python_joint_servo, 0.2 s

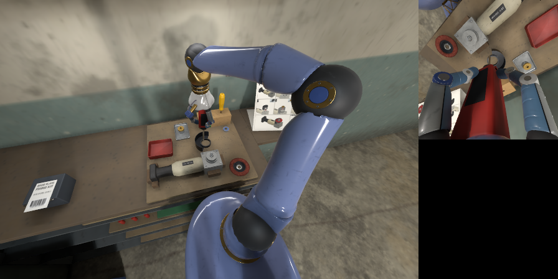R joints -125 -28 -98 101 -29 78 12, 460 44 242, 0 -3 -100, 93 37 -1, 39, tips 0 -28 145, 20 13 144, -25 16 146. Torso joints 577. Base. Head -14 52. Camera 13 132 695, 60 -15 -78, -25 -97 0
arm.servo_j([-2.178, -0.481, -1.702, 1.756, -0.514, 1.363, 0.208])
arm.gripper.move(0.039)
arm.move_thumb(0.000, -0.028, 0.145)
arm.move_index(0.020, 0.013, 0.144)
arm.move_middle(-0.025, 0.016, 0.146)
torso.move(0.577)
base.move(0.000, 0.000, 0.000)
head.move(-0.250, 0.901)

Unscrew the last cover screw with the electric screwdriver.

arm.servo_j([-2.314, -0.518, -1.876, 1.611, -0.515, 1.400, 0.439])
arm.gripper.move(0.024)
arm.move_thumb(0.000, 0.003, 0.128)
arm.move_index(-0.014, -0.008, 0.118)
arm.move_middle(0.013, -0.009, 0.119)
head.move(-0.252, 0.900)
